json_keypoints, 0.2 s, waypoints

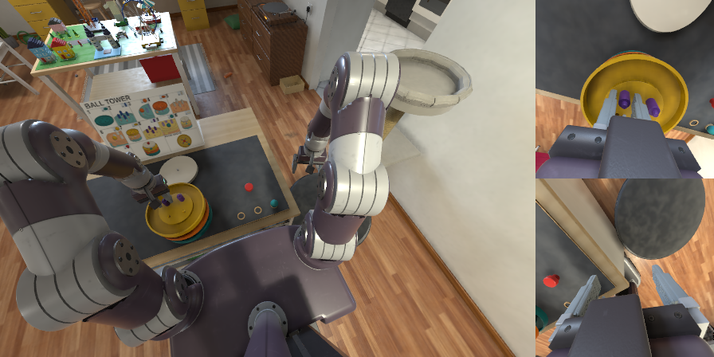R 345 -316 921, 0 0 -100, -41 -91 0, 94. L 400 235 927, 0 0 -100, 13 -99 0, 29. Base. Camera 6 -23 1569, 47 -17 -86, -34 -94 0
{"right": {"points": [345.5, -316.1, 1041.3, 368.5, -264.0, 921.3, 322.1, -368.2, 921.4]}, "left": {"points": [400.3, 234.4, 1046.7, 403.1, 210.4, 926.6, 396.6, 259.0, 926.8]}, "base": [0.0, 0.0, 0.000]}

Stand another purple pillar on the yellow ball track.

{"right": {"points": [344.8, -316.5, 1041.5, 367.8, -264.4, 921.5, 321.5, -368.6, 921.5]}, "left": {"points": [398.6, 252.9, 1075.1, 402.8, 229.3, 955.0, 393.4, 277.3, 955.2]}, "base": [0.1, -0.1, 0.000]}
